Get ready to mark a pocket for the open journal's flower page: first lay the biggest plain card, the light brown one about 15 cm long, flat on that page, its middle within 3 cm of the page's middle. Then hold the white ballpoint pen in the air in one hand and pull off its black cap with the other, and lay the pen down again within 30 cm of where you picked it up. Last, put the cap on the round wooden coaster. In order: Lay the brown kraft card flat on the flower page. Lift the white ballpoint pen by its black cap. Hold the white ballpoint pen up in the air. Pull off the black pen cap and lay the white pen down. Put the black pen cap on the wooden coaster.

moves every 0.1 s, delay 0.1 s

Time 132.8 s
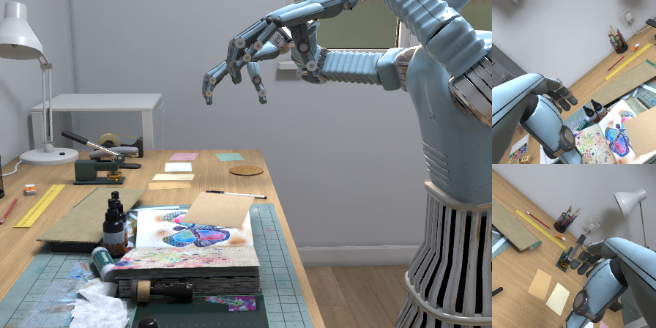C515 R494550605500600500400500495108t516523626i525655627m507655627r489656622l472656603e551535674 L513526500500600500600500505108t516477626i525345627m506345627r489344622l472344603e589526455

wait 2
Lr499512503l500503502
Lr499548501l502530515
Li501500500r500579478l507572508
Lr502577450l509588473
Lr502545455l505563447
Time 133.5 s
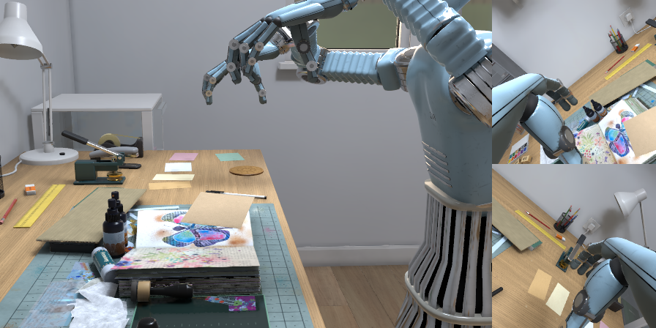C515 R494550605500600500400500495108t516523626i525655627m507655627r489656622l472656603e551535674 L513526500500600500600500505108t516477626i525345627m506345627r488391623l474376618e589526455

Lr501515471l501524455
Lr501502494l501503480
Lr501501497
L500502502499502499500t500489502i500512500m500512500r501500496l501500495
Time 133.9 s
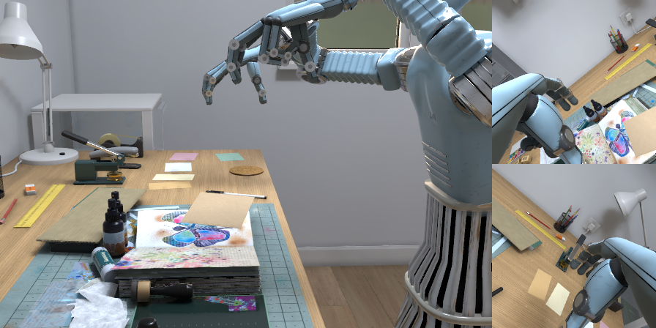C515 R494550605500600500400500495108t516523626i525655627m507655627r489656622l472656603e551535674 L513526500500600500600500505108t516477627i526345627m506345627r490436576l479439567e589526455

L499505506497505498500t500488500
L497509510495509497500t500490500i500512500m500512500
L496514514494513495500t500489500i500512500m500512500l501500499
L495516516493515494500t500492500i500512500m500512500
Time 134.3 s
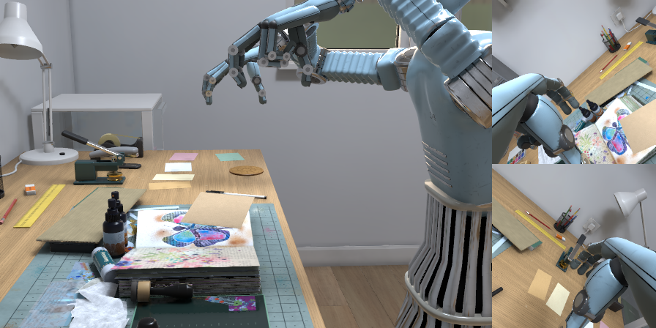C515 R494550605500600500400500495108t516523626i525655627m507655627r489656622l472656603e551535674 L512529502503600496600497498093t516466627i526357627m506357627r491437572l479439563e587527456

L495517517492515494500i500512500m500512500
L495517517492516494500t500495499i500512500m500512500
L495517517492516493500t500495499i500512500m500512500
L495517518492515493500t500492500i500512500m500512500
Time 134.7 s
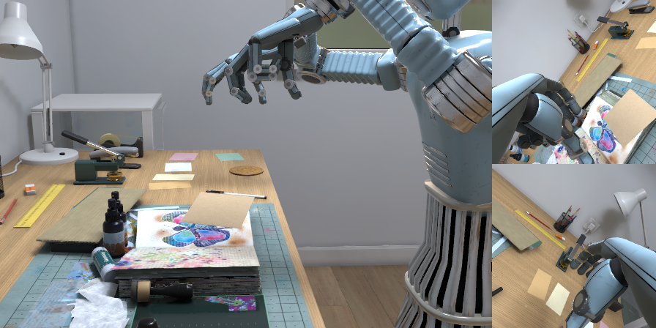C515 R494550605500600500400500495108t516523626i525655627m507655627r489656622l472656603e551535674 L510536509510598482596486476071t516459628i526372627m506371627r491437572l479439563e579529459

L496517518492515494500t500489500i500512500m500512500
L496517517493516494500t500489500i500505500m500505500
R501499500 L496518517493516494500t500489499i500505500m500505500
L496518517492516494500t500489499i500502500
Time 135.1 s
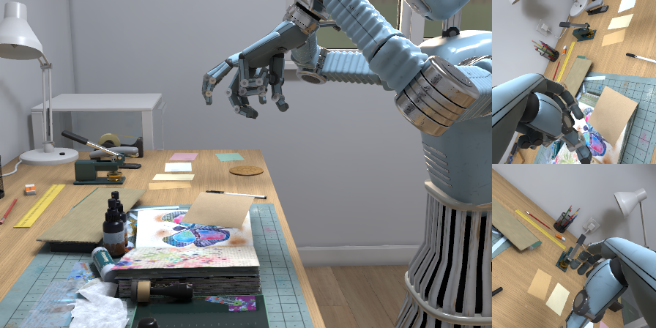C515 R494550605500600500400500495108t516523626i525655627m507655627r489656622l472656603e551535674 L508544516514594468586472456046t516448628i526386627m506385627r491437572l479439563e571531464

L496517517492515494500t500489499e485497512
L497517518493515494500t500496500i499504499m500504499r499500499l501500499e487495511
L497517517493515494500t500496500i500501500m501500500r499500500l501500500e485499513
L496518517492516494500t500496500i500503500m500503500r500500499l500500499
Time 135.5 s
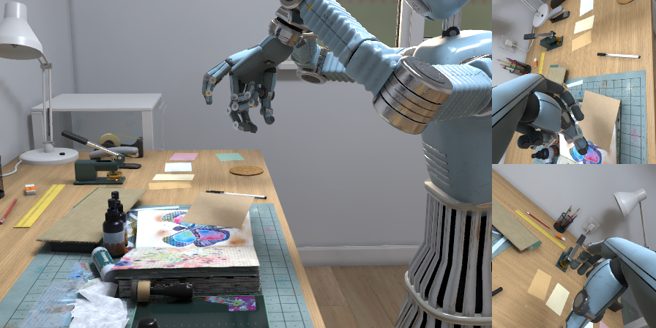C515 R494550605500600500400500495108t516523626i525655627m507655627r489656622l472656603e551535674 L506551523513587453570458442032t516436627i526388627m506388627r491437571l480439563e563531470

L496518517492516494500t500490499i500505500m500505499r500500496l500500497
L497517517492515494500t500497499i500499500m500501500r500501500l501500500e486496515
L497517517492515494500t500502499i500497500m500497500r500500501e487494515
L497517517493516494500t500505500l501500502e486500517
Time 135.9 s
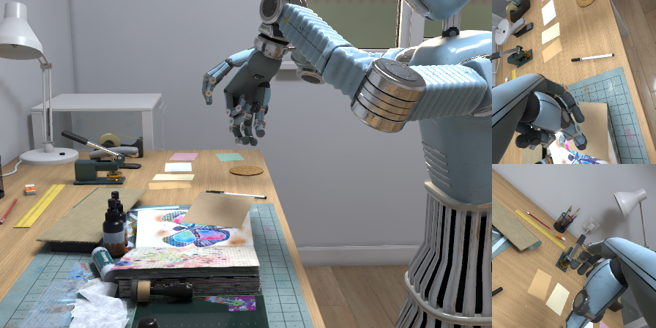C515 R494550605500600500400500495108t516523626i525655627m507655627r489656622l472656603e551535674 L504559530509579440550444434021t516430627i525392627m507392626r491437569l479439561e556531477

L497518517493516494500e485502519
L498518516492515494500e487496518
L498518516492515494500e487495520
L497518516493516494500
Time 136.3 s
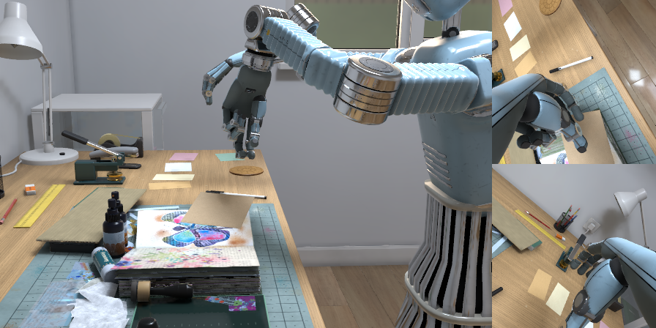C515 R494550605500600500400500495108t516523626i525655627m507655627r489656622l472656603e551535674 L503567537501571430527432432030t516434627i526388627m507388627r491437571l479439563e549530486

L497518516493516494500
L497519516492516494500e488496523
L498521516492515494500e489496523
L498524511494512495500e492505518
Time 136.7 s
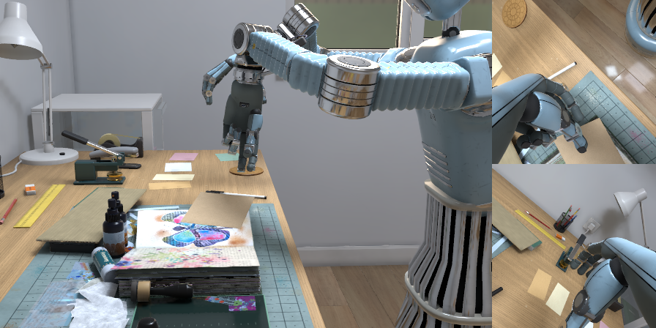C515 R494550605500600500400500495108t516523626i525655627m507655627r489656622l472656603e551535674 L501575544489562423504423437030t516434627i526388627m507388627r491437571l479439563e544530496

L498530504497508497500
L499529499499504499500
L500522497
L500513498
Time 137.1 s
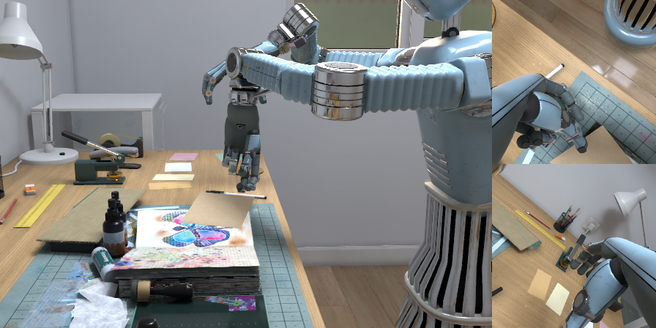C515 R494550605500600500400500495108t516523626i525655627m507655627r489656622l472656603e551535674 L499587546482558421492419442030t516434627i526388627m507388627r491437571l479439563e541534501

L500506498
hold
L501499500
hold
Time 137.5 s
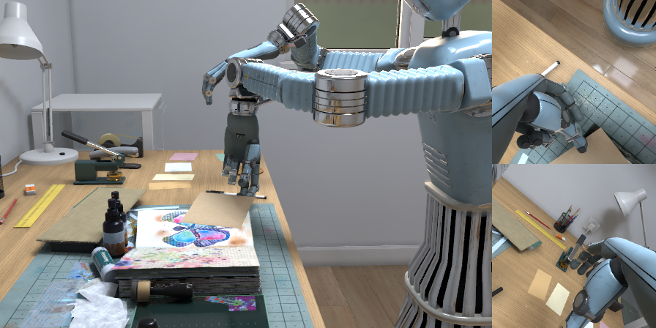C515 R494550605500600500400500495108t516523626i525655627m507655627r489656622l472656603e551535674 L499590545482558421492419442030t516434627i526388627m507388627r491437571l479439563e542536500

L500500498t500496502i500505500m500505500
L499501495t500495500
L498502491t500495500i500505500
L498503487t500495498i500505500m500505500
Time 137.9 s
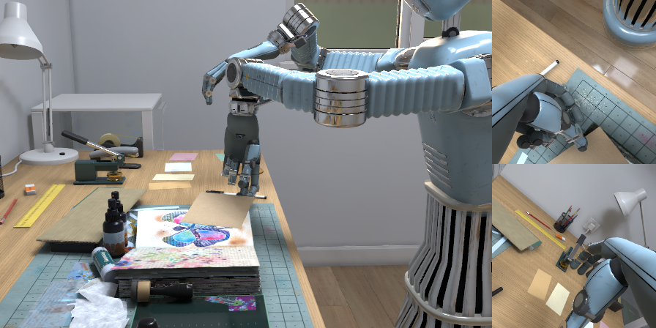C515 R494550605500600500400500495108t516523626i525655627m507655627r489656622l472656603e551535674 L499591544482558421492419442023t516431628i526392627m507391627r491437571l479439563e542536499

L498503486499500500500t500496499i500505500m500505500
L498503489i500505500
L499501493i500505500m500504500
L500500497i500505500m500504500
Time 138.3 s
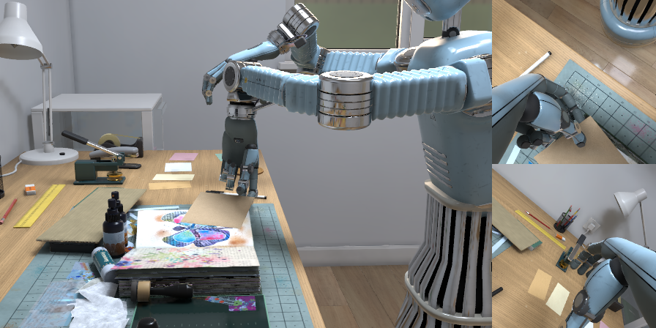C515 R494550605500600500400500495108t516523626i525655627m507655627r489656622l472656603e551535674 L498592539482558420492418443013t516426626i526397627m507397627r491437571l479439563e543537496

Lt500502501i500505500m500504500
Lt500506501i500505500m500504500
Li500505500m500504500
Lt500503501m500504500
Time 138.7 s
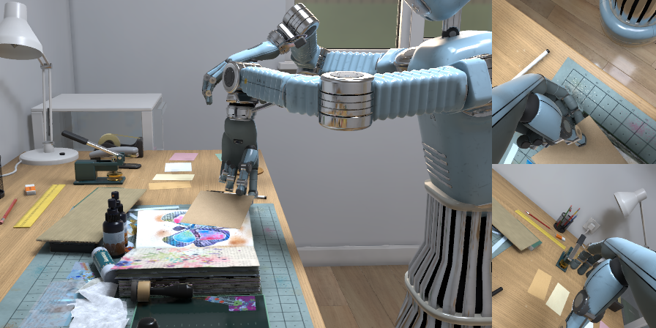C515 R494550605500600500400500495108t516523626i525655627m507655627r489656622l472656603e551535674 L498592538482558420492418443009t516428627i526403627m507401627r491437571l479439563e544537496

L500496499499500500500m500504500
L500491498495500500500t500491498m501500500
L499484497491500501500t500490498m500502500
L499478496487500501500t500496498e494481515
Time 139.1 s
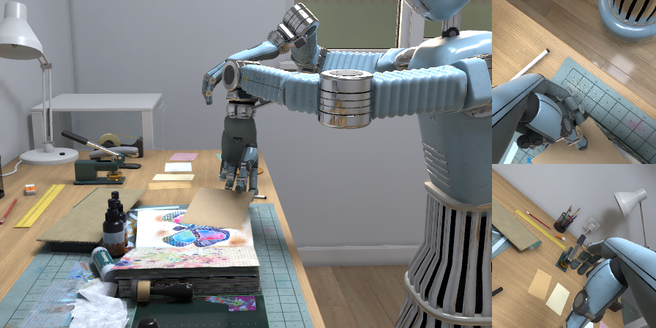C515 R494550605500600500400500495108t516523626i525655627m507655627r489656622l472656603e551535674 L498590538482555419492417446007t516429628i526407627m507405627r491437571l479439563e543535497

L500477496487500500500t500494499e494474517
L500481497490500500500t500497499i500501500e496475514
L500488498493500500500t500494499i499502500m500501500r500500498l501500498e498483509
L500494499t501494498i499504499m500503499r500501496l501500496
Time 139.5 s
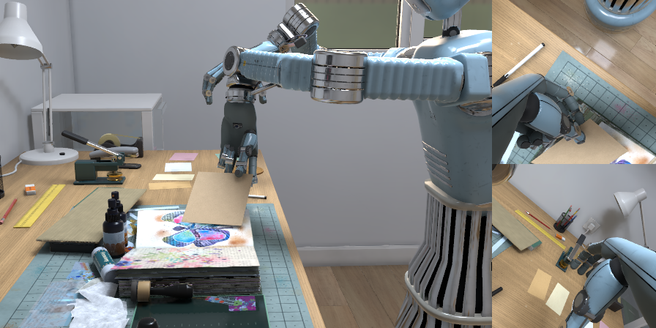C515 R494550605500600500400500495108t516523626i525655627m507655627r489656622l472656603e551535674 L497581536481540410492408461000t516421626i526407627m507406627r491437571l479439563e541526503

Lt501493498
Lt501493497i499505498m500505498r499500496l501500496
Lr499500496l501500497
L499500494l500500497
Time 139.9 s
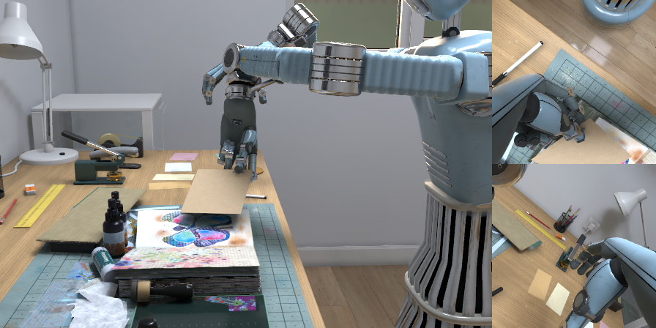C515 R494550605500600500400500495108t516523626i525655627m507655627r489656622l472656603e551535674 L497579535481537409492407464000t516420626i526408627m507407627r491438567l480439558e541524504

L496499484m499504499r500500496l500500497e505491490
L493497471e507487485
L490495460500499501500i499504499r500500496l500500497e511491477
L487497452500496501500e511498476
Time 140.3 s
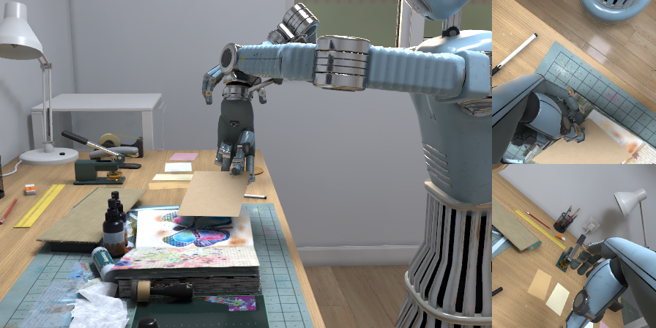C515 R494550605500600500400500495108t516523626i525655627m507655627r489656622l472656603e551535674 L495579529481537409492407464000t516420626i525408627m507407627r491438563l479439555e542521500

L486499450500493500500r499499497l500499497e509500481
L486500451500490500500
L485500451499488500500
L485501450499487500500r500498499l501500499
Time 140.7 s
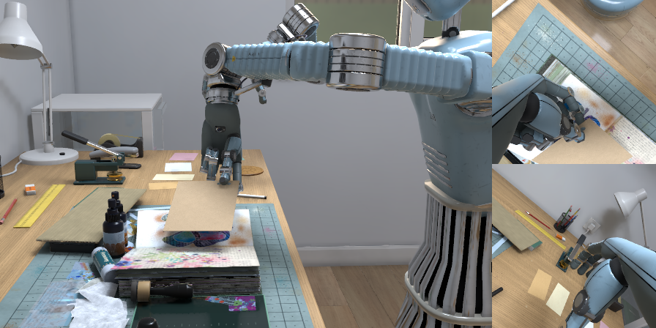C515 R494550605500600500400500495108t516523626i525655627m507655627r489656622l472656603e551535674 L490578507491537408496407463000t516420626i526408627m507407627r490438559l478438552e547521492

L485502451499487500500
L488506460502489501500
L493512476508494502500
L497516488512498502500
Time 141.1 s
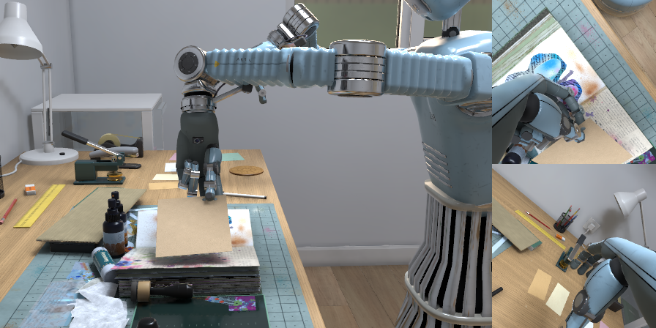C515 R494550605500600500400500495108t516523626i525655627m507655627r489656622l472656603e551535674 L484580486509538408503408462000t516420626i526408627m507407627r491436558l478438551e547524491

L500516495515499502500
L500514498516500502500
L500510498517500502500
L501506498518500502500
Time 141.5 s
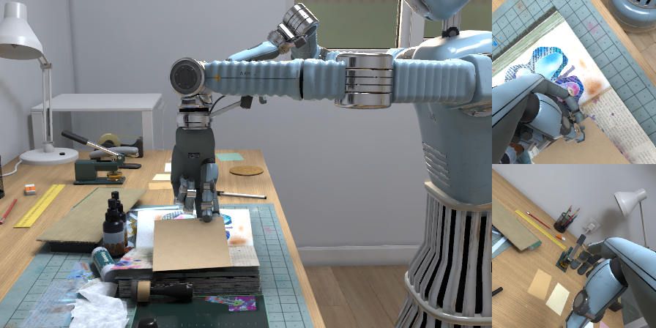C515 R494550605500600500400500495108t516523626i525655627m507655627r489656622l472656603e551535674 L484587484510557419506418443000t516420626i526408627m507407627r491436558l478438551e549528486

L501503497518500503500
L501503497516500503500
L500503498512500502500
L500502499507500501500
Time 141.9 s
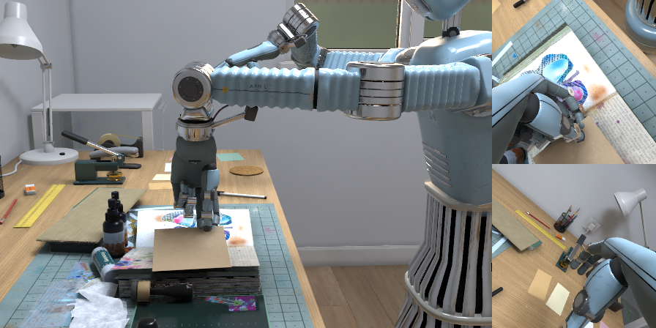C515 R494550605500600500400500495108t516523626i525655627m507655627r489656622l472656603e551535674 L484590483507577436509436424000t516420626i526406628m507406628r491436558l478438551e552531481

L501501500503500500500t501494498m499507496r499499499
hold
hold
L500500500
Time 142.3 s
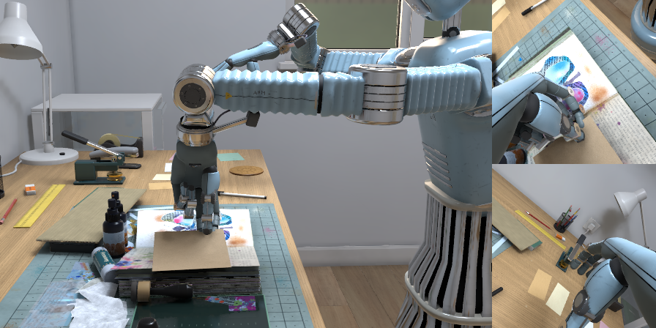C515 R494550605500600500400500495108t516523626i525655627m507655627r489656622l472656603e551535674 L484591483507580441510441420000t516420626i526406629m506405629r490436558l478438551e553532481

hold
L500500500501500500500
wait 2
L501498495508500501500t500497499i499504498m500504498
L502496491516500502500t500499500i500501500m500501500l500500501
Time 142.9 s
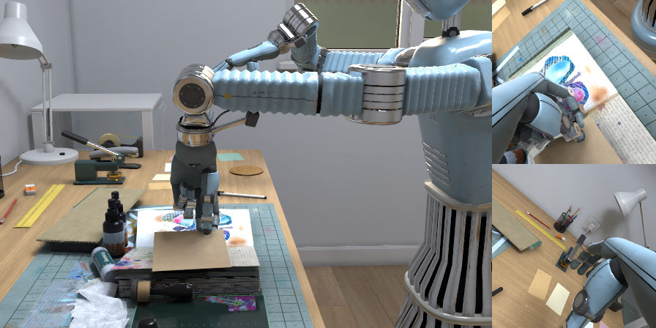C515 R494550605500600500400500495108t516523626i525655627m507655627r489656622l472656603e551535674 L483591483506581442509442419000t516420626i526406629m506405629r490436558l478438551e553532481

L502500490519500502500t500501500i500498500m500498500l500500501
L502505493518500502500t500503499i500496499m500496499l501500500
L501503502511500501500t500509500i499488497m500490497r500500502l501500502
L499494511t500521503i500478496m499483496r501504505l501501505
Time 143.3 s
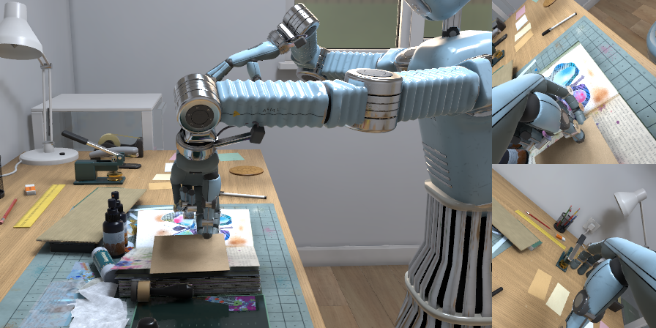C515 R494550605500600500400500495108t516523626i525655627m507655627r489656622l472656603e551535674 L484592481504593464511464407006t516423626i527400629m507400630r490435558l478437552e551535483

L498476520501500500500t500524502i499475498m500477498r500500506l501502507
L498464525t500517501i499484499r500501505l501501506
L499466522i499494500r499497506l501499503
L499475516m500498500r500500507l501500502
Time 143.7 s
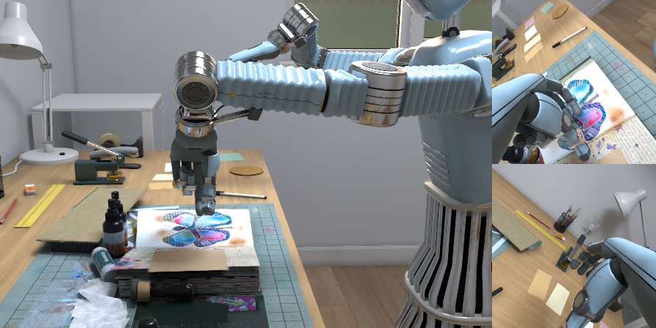C515 R494550605500600500400500495108t516523626i525655627m507655627r489656622l472656603e551535674 L483581490504594466511465407052t516445628i526376627m507377627r490437564l479439559e552532482

L499486508t500499500r500500506l501500502
Li500501500
Lr500500502l501500502
hold
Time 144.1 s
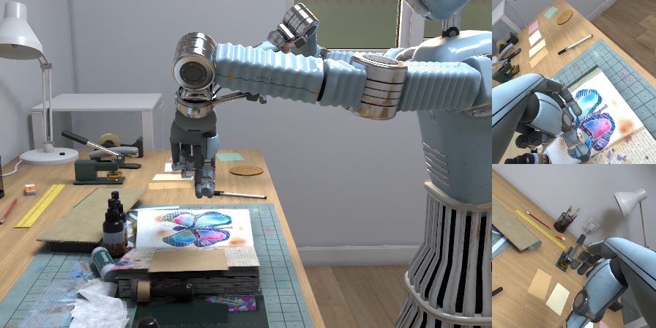C515 R494550605500600500400500495108t516523626i525655627m507655627r489656622l472656603e551535674 L482576493504594466511466407052t516445628i526376627m507377627r491437571l479439561e552529482

hold
L500500496501497501500
L500500491501492501500e510498489
L501500485502488502500
L501501481502484503500
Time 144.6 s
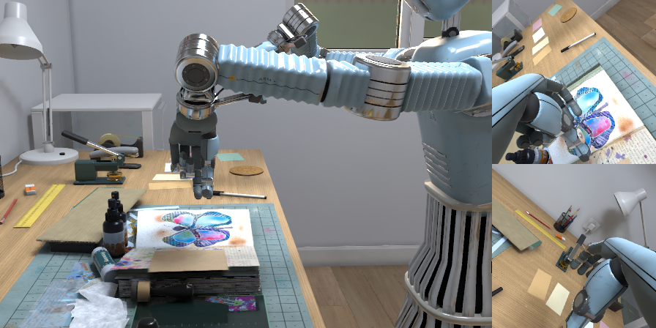C515 R494550605500600500400500495108t516523626i525655627m507655627r489656622l472656603e551535674 L482576491505594467516466407052t516445628i526377627m507377627r491437572l479439562e554529480

L500502479502483504500
L500501479503483504500
L500501480503482504500
L500501479503482504500
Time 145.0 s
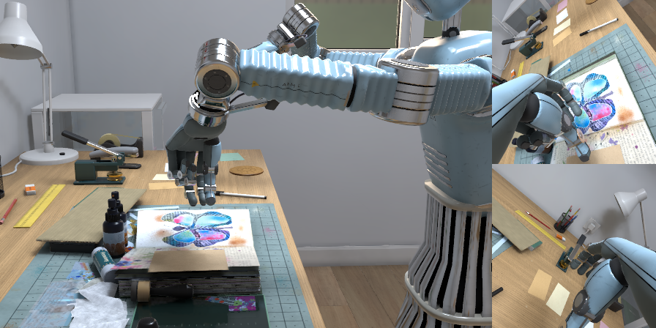C515 R494550605500600500400500494108t516523626i525655627m507655627r489656622l472656603e551535674 L483577483508596472541471413052t516445628i526377627m507377627r491437572l479439562e562530471

L501501479503483504500
L501501480502483503500
L501501480502483503500
L500501479502483504500
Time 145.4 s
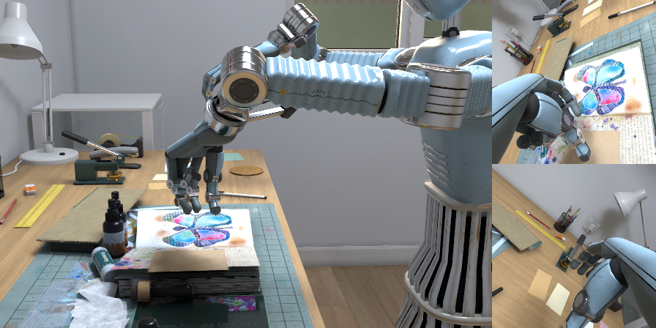C515 R494550605500600500400500495108t516523626i525655627m507655627r489656622l472656603e551535674 L483577474510597478564477427052t516445628i526377627m507377627r491437572l479439562e572531463

L501502479502483504500
L501501480503483504500e519494490
L501501480503483504500
L501501480502483503500
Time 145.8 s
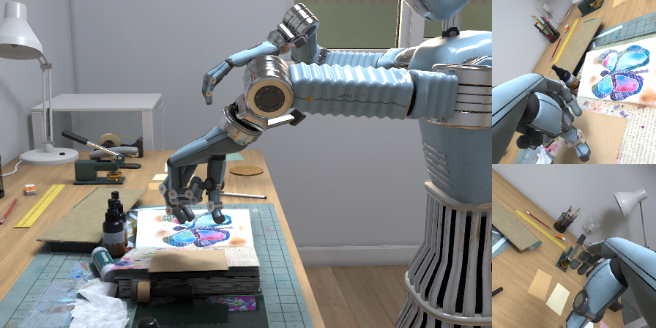C515 R494550605500600500400500495108t516523626i525655627m507655627r489656622l472656603e551535674 L483578465510598484582483445052t516445628i526377627m507377627r491437572l479439562e580529459

L501502480502483503500
L501501479502483504500
L501501479502482504500
L501501480503482504500
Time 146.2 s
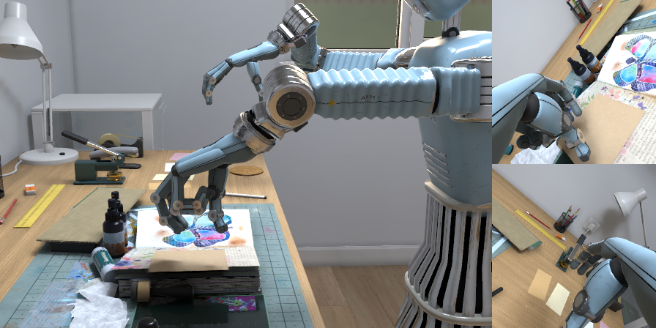C515 R494550605500600500400500495108t516523626i525655627m507655627r489656622l472656603e551535674 L483579456508599490594489468052t516445628i526377627m507377627r491437572l479439562e587527456

L501502480503483503500
L501502479502483503500
L501501480502483504500
L501502480502483504500
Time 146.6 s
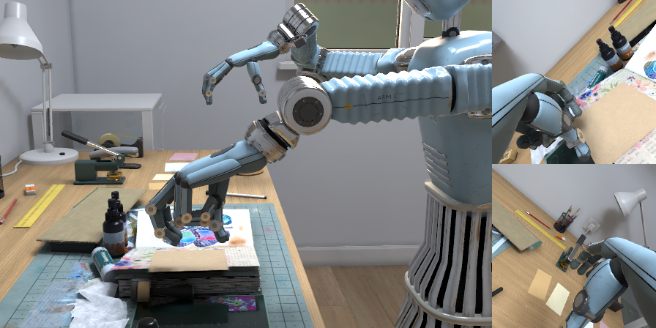C515 R494550605500600500400500495108t516523626i525655627m507655627r489656622l472656603e551535674 L483580446504600497600496498052t516445628i526377627m507377627r491437572l479439562e593525454

L501507482502485503500
L501512484501487502500
L501516489501492501500
L501519495
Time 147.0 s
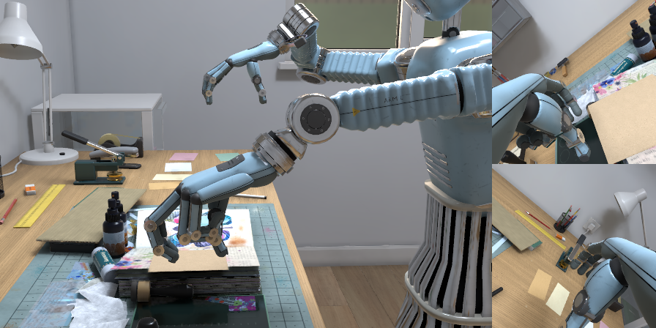C515 R494550605500600500400500495108t516523626i525655627m507655627r489656622l472656603e551535674 L483583439501600500598499518052t516445628i526377627m507377627r491437572l479439562e594525454

L501517498
L500512500
L500506500
hold
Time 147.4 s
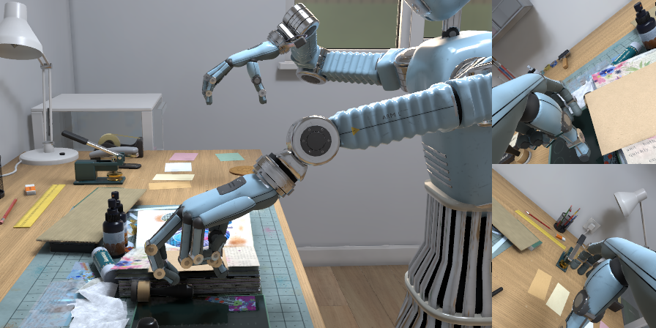C515 R494550605500600500400500495108t516523626i525655627m507655627r489656622l472656603e551535674 L483590438500600501598499520052t516445628i526377627m507377627r491437572l479439562e593528454

hold
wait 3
L501498500
hold
hold
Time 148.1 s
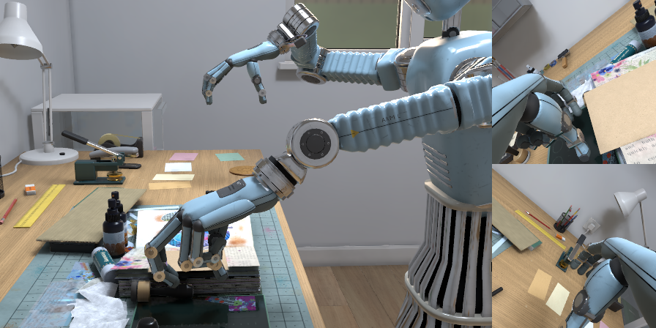C515 R494550605500600500400500495108t516523626i525655627m507655627r489656622l472656603e551535674 L483590438500600500598499520052t516445628i526377627m507377627r491437572l479439562e593528454

hold
L500500503
L500501506
L500501508
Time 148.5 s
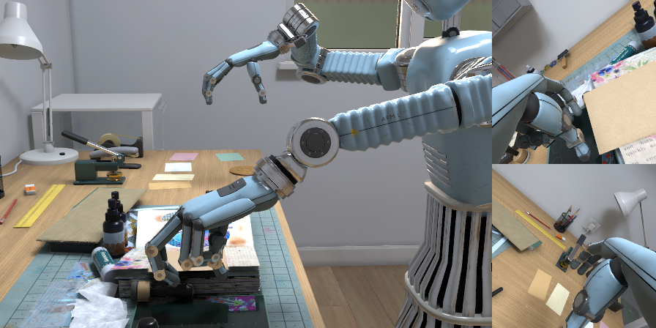C515 R494550605500600500400500495108t516523626i525655627m507655627r489656622l472656603e551535674 L483590439500600500598499520052t516445628i526377627m507377627r491437572l479439562e593528454

L499501510
L499501512e500494501
L500502512e500494501
L500501510e499500500
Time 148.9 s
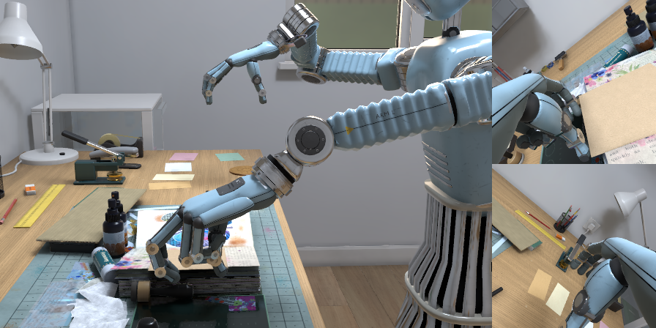C515 R494550605500600500400500495108t516523626i525655627m507655627r489656622l472656603e551535674 L483591443500600500598500520052t516445628i526377627m507377627r491437572l479439562e592527454

L500501506
L500498500
L501492497
L504480497
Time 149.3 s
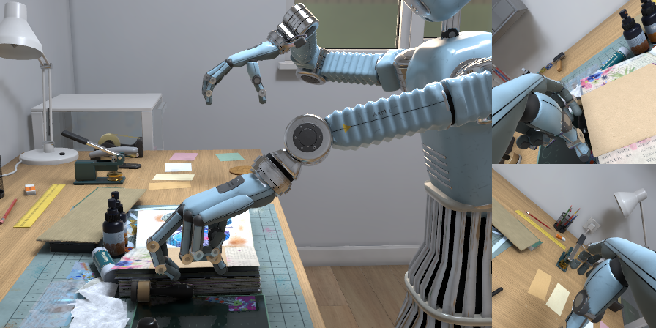C515 R494550605500600500400500495108t516523626i525655627m507655627r489656622l472656603e551535674 L483591445501600500598499520052t516445628i526377627m507377627r491437572l479439562e592527454

L505470500
L505470501
L504478502500500500500
L502488501
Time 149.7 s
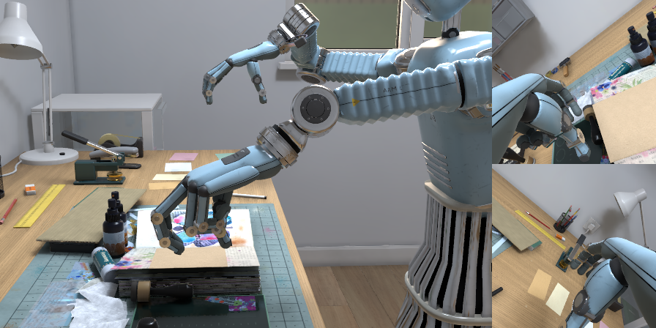C515 R494550605500600500400500495108t516523626i525655627m507655627r489656622l472656603e551535674 L485579445500600500598500520052t516445628i526377627m507377627r491437572l479439562e596522454

hold
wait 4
Rr500498501
Rr499479504l501490507
Rr500432492l504453517
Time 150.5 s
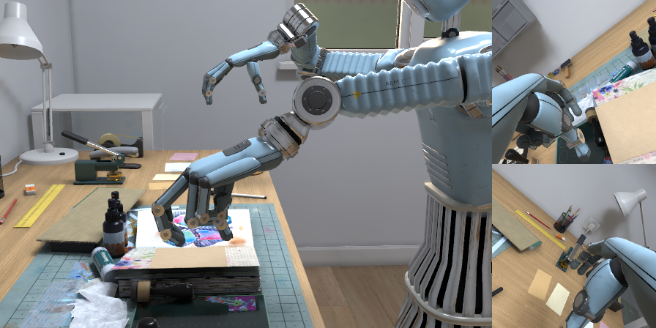C515 R494550605500600500400500495108t516523626i525655627m507655627r489655623l472656603e551535674 L485578445500600500598500520052t516445628i526377627m507377627r491437572l479439562e596521454

Ri501500500r501418466l508417497
Rr502434448l507419462
Rr502471462l504451447
Rr501491479l500488462
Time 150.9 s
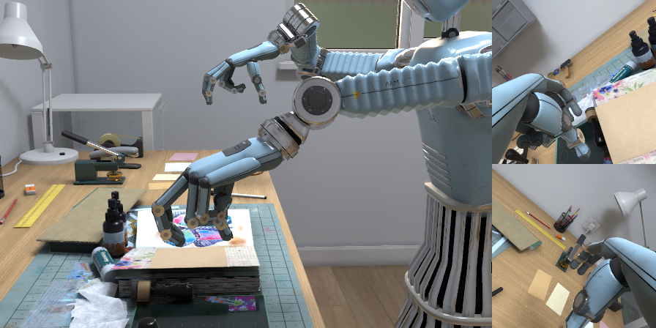C515 R494550605500600500400500495108t516523626i526655627m507655627r489567584l479565591e551535674 L485578445500600500598500520052t516445628i526377627m507377627r491437572l479439562e596521454

Rr501498494l501498487
R500500500t500503501i500496500m500497500r500499495l501500494 L500499501t500497499i500504500m500504500
R499502498500497500500t500516501i500488500m500488500 L501499507500503500500t500488498i500512500m500512500
R499505496500494500500t500511500i500488500 L503498515500507500500i500512500m500512500
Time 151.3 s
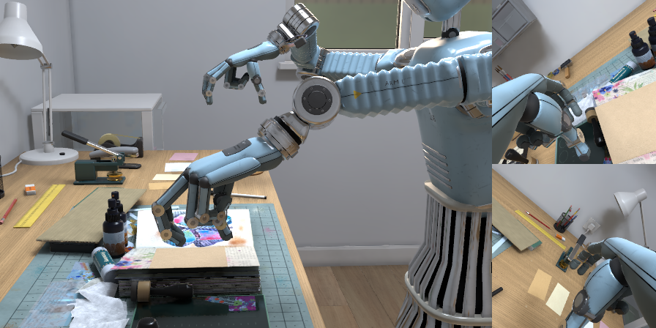C515 R494551604500600500400500493108t516527628i526650628m507651627r491563572l479561564e551535674 L485578446500600500598500518043t516440627i526381627m507381627r491437572l479439562e596521454

R498508494500491500500t500517500i500488500m500488500 L505497524500512500500t500490501i500512500m500512500
R496510491500487500500t500509500i500488500m500488500 L507497533500516500500i500505500m500505500
R495513490501486499500i500488500m500488500 L507497537500518500500t500496500i500500501m500501500
R495513490500486499500i500488500m500488500 L507496538500519500500t500498500i500501500m500501500r500500499
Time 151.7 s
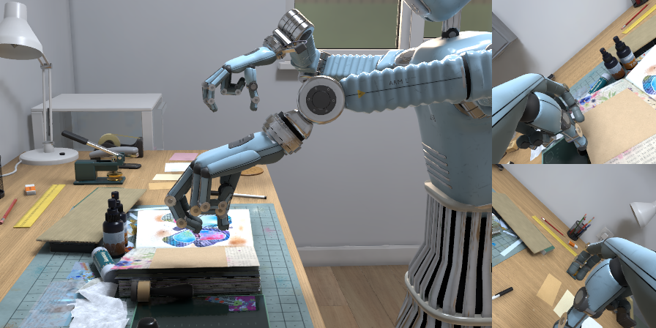C515 R492555601501600501403501476078t516541630i526634627m506635627r490563572l479561563e553539676 L487577459500600500600500496022t516430628i526391627m507391627r491437572l479439562e599520453

R496512489500485500500t500504498i500488500m500488500 L508496538500519500500t500500501i500502500m500502500r499500500
R496512490500485500500i500488500m500488500 L508497539501519500500t500499499i500501499m501500500r499500500
R495513490500485500500t500510500i500488500m500488500 L507497539501519500500t500499500i499502500m500501500r500500499
R495513490500486500500t500512500i500488500m500488500 L507497539500519500500t501495497i500501500m500501500r501500500
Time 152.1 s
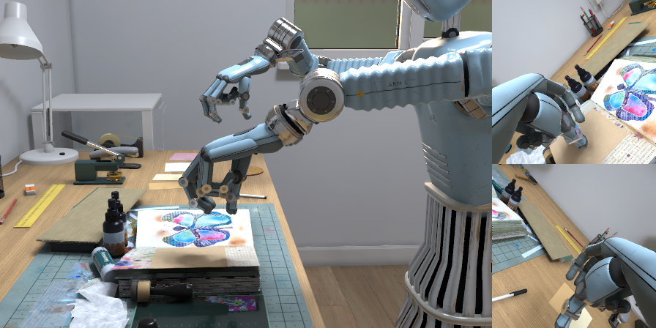C515 R490561596502600502411502454058t516545628i526619627m506620627r490563572l479561563e553543676 L491576476500600500595500468021t516429628i526392627m507392627r490437572l479439562e599520453

R496512490500486499500t500512500i500495500m500490500 L507497538500519500500t500500499e492503501
R496512490500486499500t500511499i500495500m500495500 L507497538501519499500e489502502
R495513489500486500500t500511499i500497500m500497500 L507496538501519499500r499500500e487506502
R495514490500485500500t500511499 L507497538501519500500e487509502
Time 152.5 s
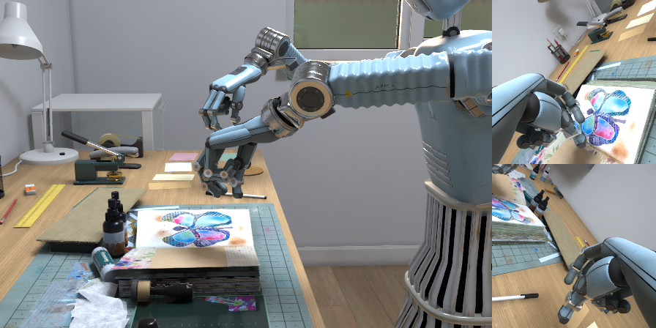C515 R488566592502600503422504438037t516558627i526612627m506611627r490563572l479561563e553545675 L493574490500600499584500446019t516428627i526393627m507393627r491437572l479439562e596521454

R496513490501485500500t500503500i500496499m500496499r500500499l501500498 L507498538500519500500
R496512490501486500500t500501500i500499500m500499500r500501500l501500499 L507497538500519500500
R496512489500486499500t500503500i500498500m500498500r500500499l501500499 L508496538501519500500
R495512489500486499500t501510498i499495499m500495499r500500497l501500497 L507496537501519500500
